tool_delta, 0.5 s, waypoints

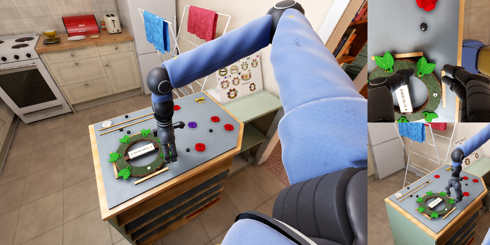R -78 601 453, -1 100 -1, 34 0 -94, 66, tips 0 -45 177, 15 44 178, -15 43 178. Base. Camera 682, 0 68 73, 100 0 0

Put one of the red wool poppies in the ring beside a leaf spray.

R638487508501501561500t500499499i500500500m500500501 B500500500
